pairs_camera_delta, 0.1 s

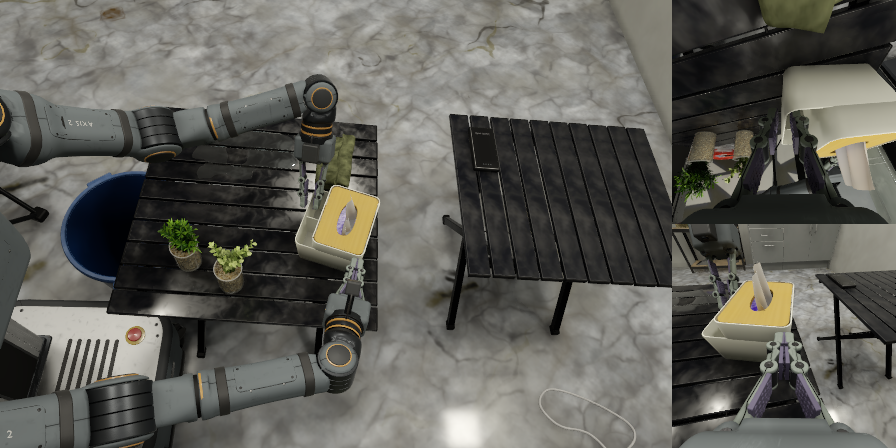R 39 87 959, 17 -64 75, 97 23 -3, 0. L -55 -54 1057, -10 88 46, 97 18 -13, 15. Camera 1470, 8 -49 -87

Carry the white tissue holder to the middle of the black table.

R: position x=+0 y=-2 z=+1 rotation rx=-0.1 ry=+0.2 rz=+0.5 | L: position x=-1 y=+2 z=+2 rotation rx=-0.1 ry=-0.1 rz=+0.1 grip=-8
